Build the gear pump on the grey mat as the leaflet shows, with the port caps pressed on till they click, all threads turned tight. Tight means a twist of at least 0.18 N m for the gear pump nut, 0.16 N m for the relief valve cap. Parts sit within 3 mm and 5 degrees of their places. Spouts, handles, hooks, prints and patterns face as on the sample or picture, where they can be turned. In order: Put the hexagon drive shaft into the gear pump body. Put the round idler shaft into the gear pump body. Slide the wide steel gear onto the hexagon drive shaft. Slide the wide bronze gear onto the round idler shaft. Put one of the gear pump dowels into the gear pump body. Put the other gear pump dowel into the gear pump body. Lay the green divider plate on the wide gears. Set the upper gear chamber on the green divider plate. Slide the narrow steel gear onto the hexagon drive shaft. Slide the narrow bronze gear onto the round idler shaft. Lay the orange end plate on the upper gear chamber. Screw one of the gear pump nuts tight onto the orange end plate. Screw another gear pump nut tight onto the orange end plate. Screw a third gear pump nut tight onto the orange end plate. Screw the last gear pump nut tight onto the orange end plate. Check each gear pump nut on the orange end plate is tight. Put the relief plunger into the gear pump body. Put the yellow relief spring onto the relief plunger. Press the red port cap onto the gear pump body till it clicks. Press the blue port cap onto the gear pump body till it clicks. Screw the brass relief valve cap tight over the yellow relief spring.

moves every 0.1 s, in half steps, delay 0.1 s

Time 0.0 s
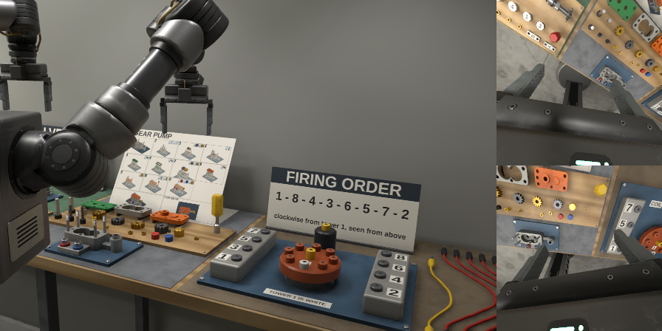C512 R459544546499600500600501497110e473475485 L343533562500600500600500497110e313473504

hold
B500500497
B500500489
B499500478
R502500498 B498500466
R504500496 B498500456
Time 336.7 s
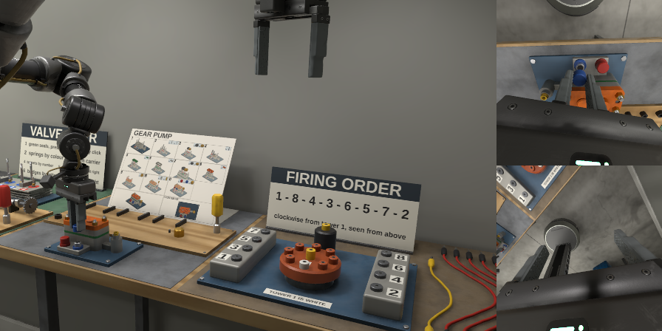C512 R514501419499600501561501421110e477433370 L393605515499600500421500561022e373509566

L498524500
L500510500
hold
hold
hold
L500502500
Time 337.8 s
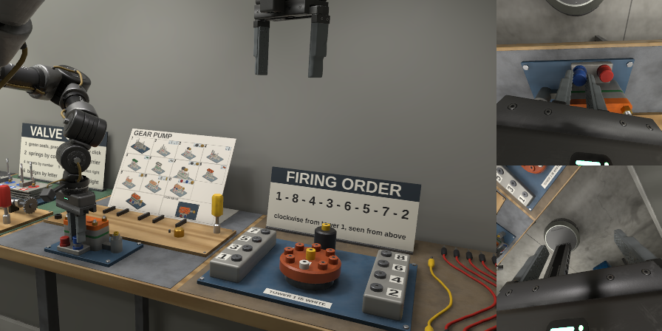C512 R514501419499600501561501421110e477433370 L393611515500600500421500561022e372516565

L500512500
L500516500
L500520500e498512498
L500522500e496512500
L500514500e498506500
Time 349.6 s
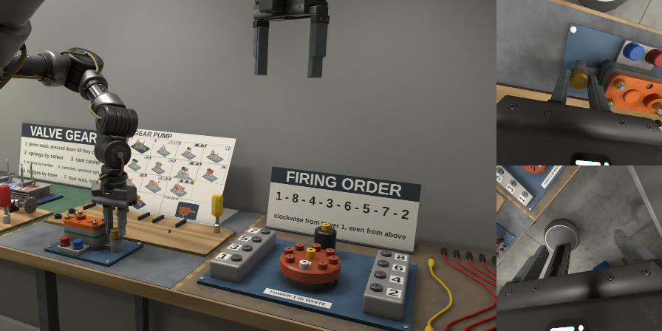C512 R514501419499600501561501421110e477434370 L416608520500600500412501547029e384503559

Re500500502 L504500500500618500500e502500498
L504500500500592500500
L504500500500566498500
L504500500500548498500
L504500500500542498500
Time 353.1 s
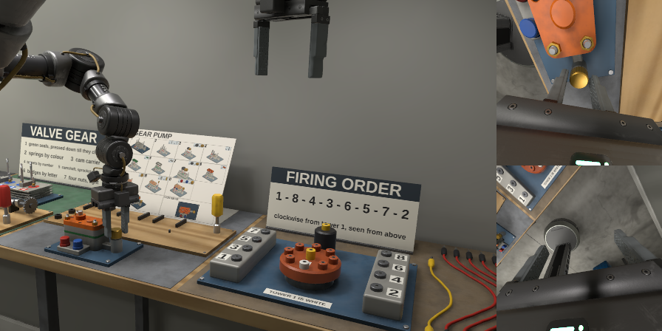C512 R514501419499600501561501421110e477434370 L416608520500600499565501576036e385504559

L500500500500376500500
L500498500502376500500
L498500500502376500500
L500500500500374500500
L500500500500374500500e492518503
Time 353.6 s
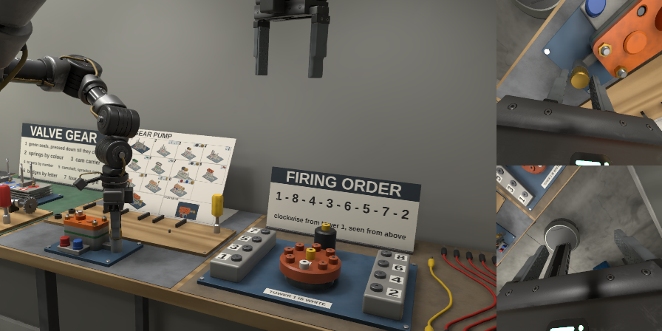C512 R514501419499600501561501421110e476434370 L416608520500600500470500595036e382508560

L500500500500376500500
L500500500500376500500
L498500500500374500500e494514502
L500500500500376500500
L500500500502374500500
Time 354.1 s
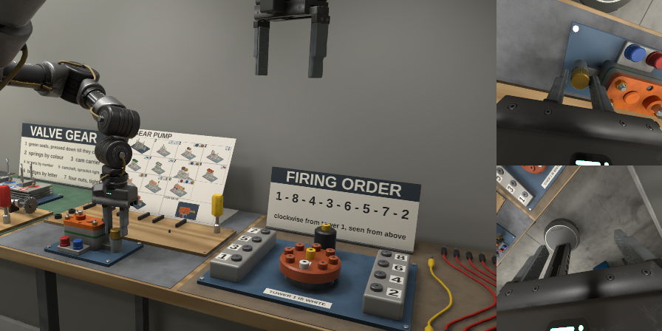C512 R514501420499600501561501421110e476434370 L416608520500600500403500525036e380512561

L500500500500374500500e504494498
L498500500500374500500
L500500500500374500500
L500500500500374500500e500506498
L500500500500376500500e506492496
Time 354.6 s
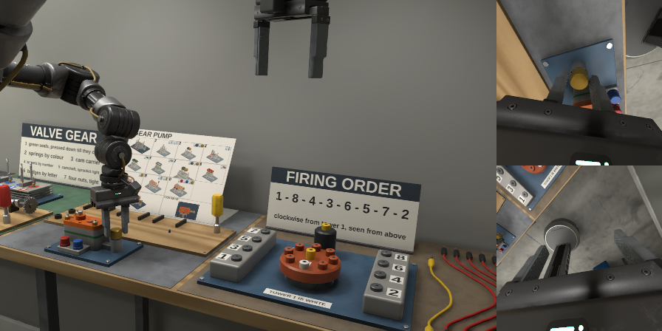C512 R514501419499600501561501421110e476434370 L416608520500600500428500431036e380513561

L498500500500376500500
L500500498500376500500e500502500
L500498500500374500500
L500500500500382500500
L498500500500418500500
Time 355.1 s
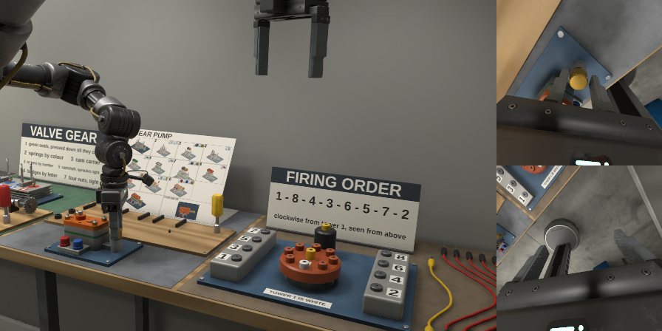C512 R514501419499600501561501421110e477434370 L416608520500600501520501402036e380513561

L500500500
L500500502500492500500
L500500500500500500487
hold
hold
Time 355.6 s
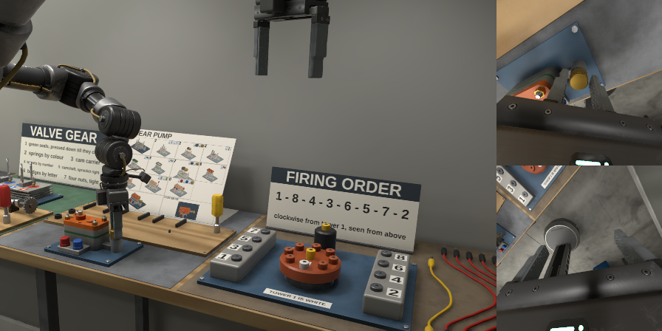C512 R514501420499600501561501421110e477434370 L416608520500600500545500411036e379515561

hold
L500500498500508500500
L500500498500544500494e504488500
L500500498500588500500
L500500498500616500500
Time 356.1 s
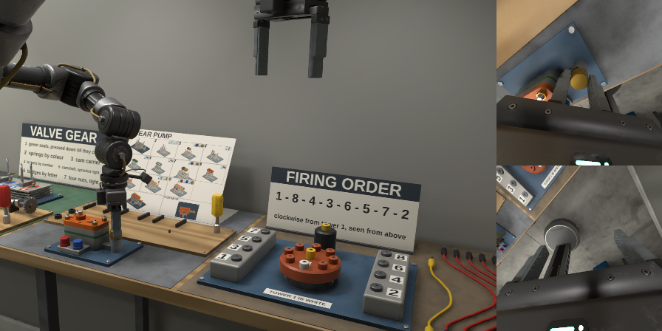C512 R514501420499600501561501421110e477434370 L416608520500600501530501404029e380515561

L500500498500626500500
L500500500500626500500e506482498
L500500500500624500500
L500500500500626500500
L500500500500626500500e508482497
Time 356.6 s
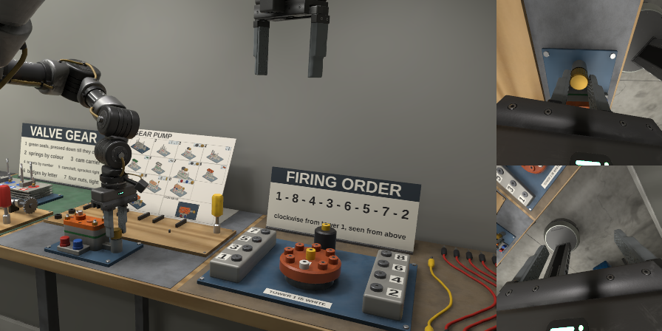C512 R514501419499600501561501421110e477434370 L416608520500600500436501424029e381511561

L500500500500626500500
L500500500500626500500
L502500500500624500500
L502500500500624500500e508478497
L502500500500626500500
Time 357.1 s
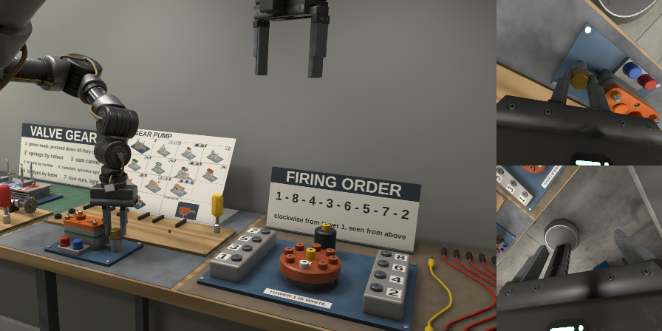C512 R514501420499600501561501421110e476434370 L416608520501600500401501514029e382507560

L502500500500624500500
L502500500500626500500
L502500500500626500500e513478491
L502500500500626500500
Re498500502 L504500500500626500500e508490495
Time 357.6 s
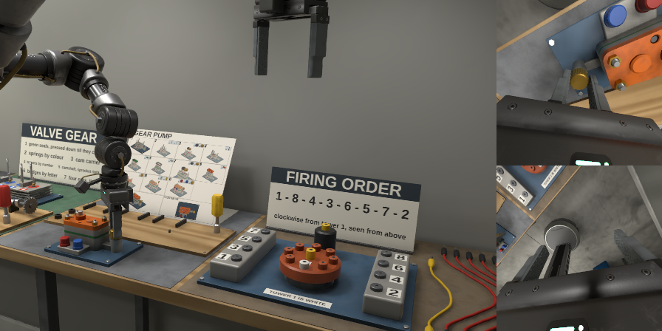C512 R514501420499600501561501421110e477434370 L416608520500600499459501591029e385503559

Re500496500 L504500500500626500500e500502500
L504500500500626498500
L504500498500626498500
Re500498500 L504500498500626498500e500502500
L504500498500626500500
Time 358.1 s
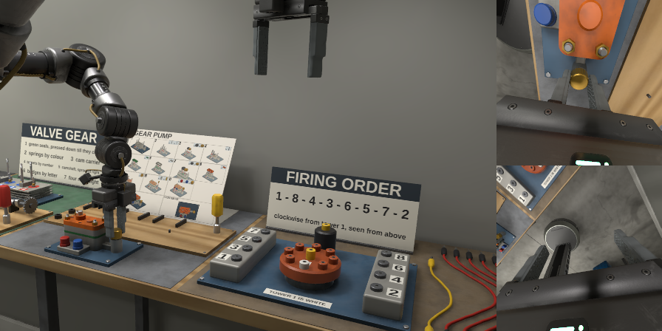C512 R514501420499600500561501421110e476434370 L416608520500600500556500583029e386501558

L502500498500626500500
Re500500500 L502500498500626500500e498504500
L502500498498626500500
L502500498498624500500
L502500498498616500500
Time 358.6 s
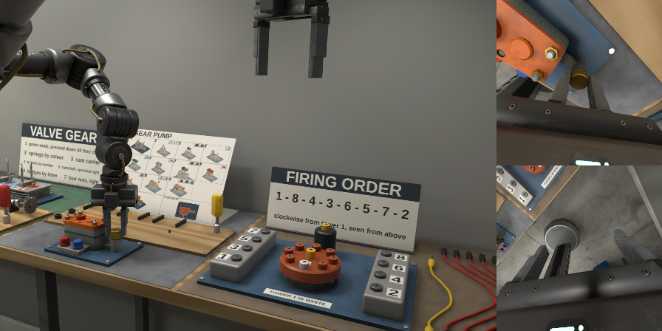C512 R514501420499600500561501421110e476433370 L416608521499600500600501496029e386502558

L502500498500580500500
L500500498500538500500
hold
hold
hold
L500500498500500500510
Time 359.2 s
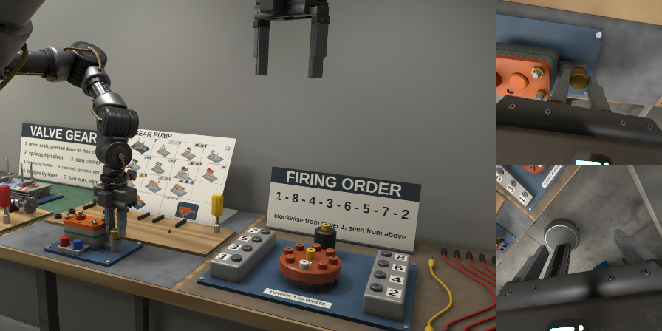C512 R514501420499600500561501421110e476433370 L416608521500600500588501452029e387500557

L500500498500500500507
hold
hold
L500500500500474500500
L500500500500432500500
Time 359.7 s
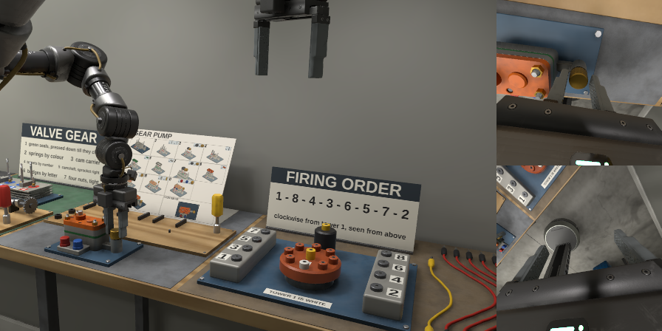C512 R514501419499600501561501421110e476433370 L416608520500600500588501452036e387500557

L500500500500394500500
L500500502500378500500
L500500500500374500500
L500500500500376500500e489514507
L498500500500376500500
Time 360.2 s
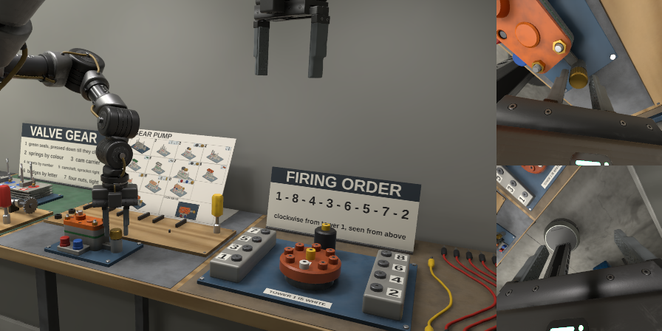C512 R514501420499600501561501421110e476433370 L416608520499600500594501535036e385504559

L500500500500374500500
L500500500500374500500
L500500500500374500500
L500500500502374500500e494514504
L498500500502374500500
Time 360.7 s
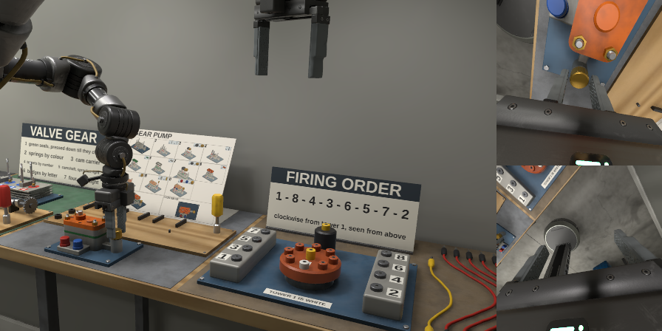C512 R514501420499600501561501421110e476433370 L416608520500600499520501598036e382508561

L500500498500374500500
L500500500500374500500
L500500500500374500500e494516502
L498500500500374500500
L500500500500376500500
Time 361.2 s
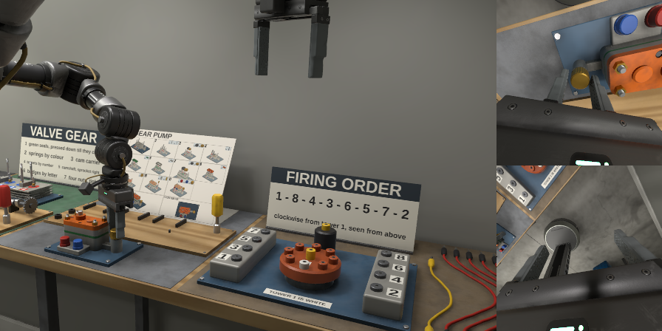C512 R514501420499600501561501421110e476433370 L416608520500600500427500569036e380513561

L500500500500374500500e500502500
L500500500500376500500e506488498
L500498500500376500500
L500498500500374500500
L500500500500374500500e504500496
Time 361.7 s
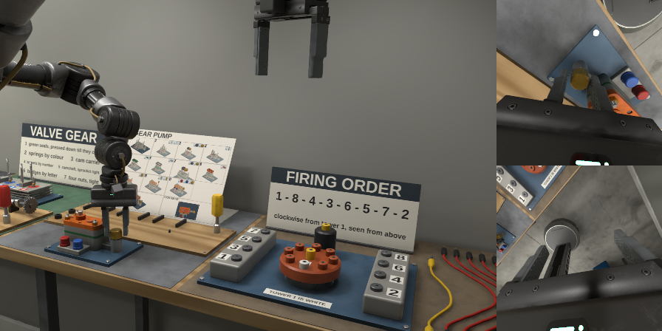C512 R514501420499600501561501421110e476433370 L416608520501600500401501485036e380513561

L500500500500374500500e506494496
L500500500500374500500
L500500500500374500500e498508500
L500500500500374500500e502494500
L498500500500374500500e504488500
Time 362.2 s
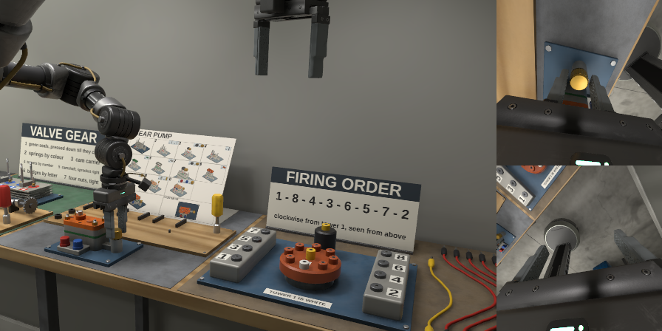C512 R514501419499600501561501421110e476433370 L416608520500600501470501405036e380514561

L498500500500374500500
L500500500500398500500
L500500500500442500500
hold
hold
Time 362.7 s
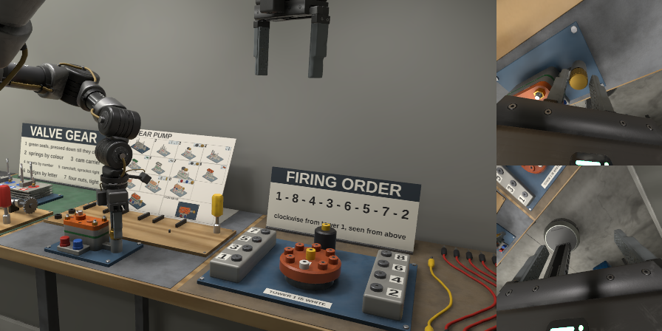C512 R514501420499600501561501421110e476433370 L416608520500600501544501410036e380514561

L500500500500502500488
hold
hold
hold
hold
L500500498498500500493
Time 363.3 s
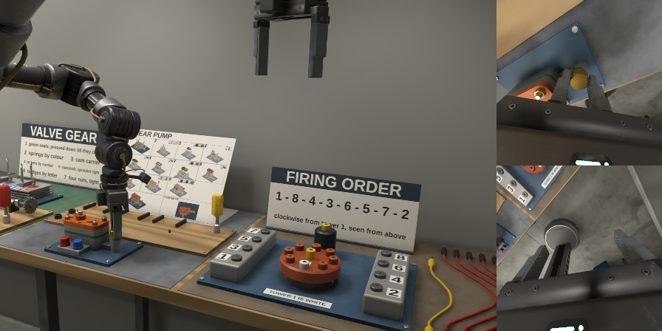C512 R514501420499600500561501421110e476433370 L416608521500600501544501410029e380514561

L500500498498524500504
L500500498500566500500e504486500
L500500498500604500500
L500500498500622500500
L500500500500626500500
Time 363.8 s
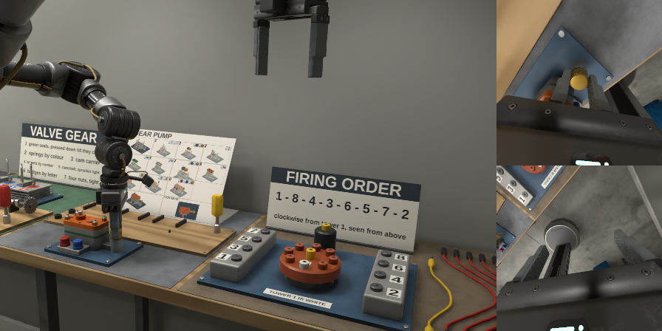C512 R514501420499600501561501421110e476433370 L416608520500600501501501400029e381512561

L500500500500626500500e508480497
L500500500500626500500
L500500500500624500500
L500500500500624500500
L500500500500626500500e510478495
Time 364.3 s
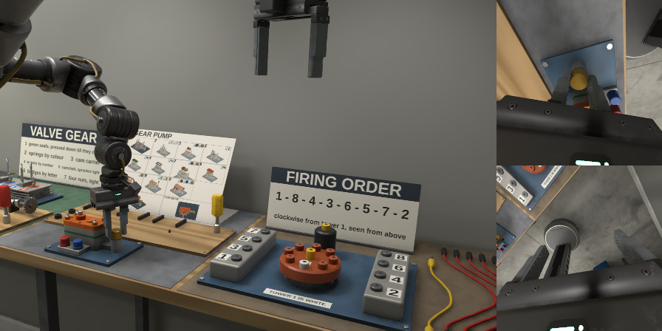C512 R514501419499600501561501421110e476433370 L416608520500600500416501446029e382509560

L500500500500626500500
L502500502500626500500
L502500502500626500500
L502500502500626500500e511480493
L502500500500624500500
